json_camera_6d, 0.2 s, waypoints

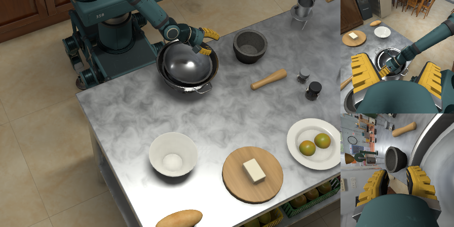R 159 -270 1973, 83 19 52, -43 81 39, 39. L 128 -446 1784, -45 89 2, -87 -44 21, 87. Camera 1695, 4 -52 -85
{"right": {"position": [0.159, -0.270, 1.973], "rotation": [0.351, 0.547, -0.760, -0.434, 0.814, 0.386], "gripper": 0.039}, "left": {"position": [0.128, -0.446, 1.784], "rotation": [-0.202, -0.076, -0.976, -0.870, -0.443, 0.214], "gripper": 0.087}}

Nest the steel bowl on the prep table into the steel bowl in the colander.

{"right": {"position": [0.158, -0.271, 1.970], "rotation": [0.350, 0.548, -0.760, -0.435, 0.813, 0.386], "gripper": 0.038}, "left": {"position": [0.128, -0.446, 1.784], "rotation": [-0.202, -0.076, -0.976, -0.870, -0.444, 0.214], "gripper": 0.087}}
